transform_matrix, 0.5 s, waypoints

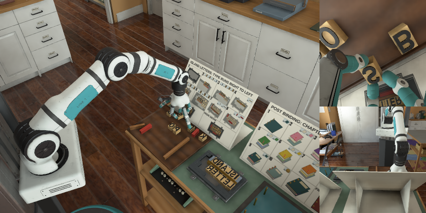R 672 262 45, 0 0 -100, 92 38 0, 32, tips 0 -23 147, 108 -35 133, 13 18 147, -15 21 148, -109 -36 133. Base. Camera 288 -684 1057, 21 70 -68, 94 -33 -5
matrix: -0.382 0.924 0.000 0.672 0.924 0.382 -0.003 0.262 -0.003 -0.001 -1.000 0.045; gripper: 0.032; thumb: 0.000 -0.023 0.147; index: 0.108 -0.035 0.133; middle: 0.013 0.018 0.147; ring: -0.015 0.021 0.148; little: -0.109 -0.036 0.133
base: 0.000 0.000 0.000

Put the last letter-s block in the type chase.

matrix: -0.382 0.924 -0.002 0.629 0.924 0.382 -0.004 0.259 -0.003 -0.003 -1.000 0.071; gripper: 0.017; thumb: 0.000 -0.021 0.146; middle: 0.012 0.017 0.146; ring: -0.013 0.016 0.146
